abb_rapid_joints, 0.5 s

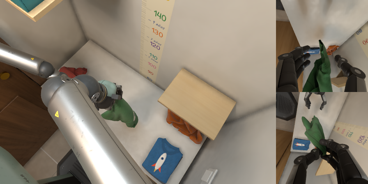R joints 132 24 -107 118 -73 15 157, 503 -75 544, 31 1 -95, 86 43 29, 0, tips 0 -4 142, 23 2 144, 0 12 148, -23 1 144. L joints 83 50 -121 113 -15 -6 -35, 489 73 240, 24 -63 -74, 97 16 18, 68, tips 0 45 145, 23 -41 146, 0 -41 146, -23 -40 146. Torso joints 936. Base. Camera 386 -278 1176, 28 21 -94, 62 -78 1
T_ROB_R: MoveAbsJ [131.6,24.1,-107.2,117.5,-73.2,15.2,157.0], vmax, fine, tool0;
T_ROB_R: g_MoveTo 0.0;
T_ROB_R: Set_thumb [0.0,-4.1,142.2];
T_ROB_R: Set_index [23.0,2.5,143.8];
T_ROB_R: Set_middle [0.0,12.3,147.7];
T_ROB_R: Set_ring [-23.0,1.5,143.9];
T_ROB_L: MoveAbsJ [82.7,49.8,-121.4,112.5,-14.8,-6.1,-35.2], vmax, fine, tool0;
T_ROB_L: g_MoveTo 68.1;
T_ROB_L: Set_thumb [0.0,45.2,145.0];
T_ROB_L: Set_index [23.0,-40.6,146.3];
T_ROB_L: Set_middle [0.0,-40.6,146.5];
T_ROB_L: Set_ring [-23.0,-40.4,146.4];
Set_torso [936.4];
Set_base [0.0,0.0,0.0];

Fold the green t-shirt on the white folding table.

T_ROB_R: MoveAbsJ [131.6,24.1,-107.1,117.6,-73.3,15.3,157.1], vmax, fine, tool0;
T_ROB_R: Set_thumb [0.0,1.9,139.2];
T_ROB_R: Set_index [23.0,3.2,143.6];
T_ROB_R: Set_middle [0.0,1.7,143.7];
T_ROB_L: MoveAbsJ [77.1,38.5,-120.3,103.7,-11.6,-8.5,-33.3], vmax, fine, tool0;
T_ROB_L: g_MoveTo 54.9;
T_ROB_L: Set_thumb [0.0,38.3,144.5];
T_ROB_L: Set_index [23.0,-36.6,146.3];
T_ROB_L: Set_middle [0.0,-36.2,146.5];
T_ROB_L: Set_ring [-23.0,-36.5,146.4];
Set_base [-0.1,0.0,0.0];
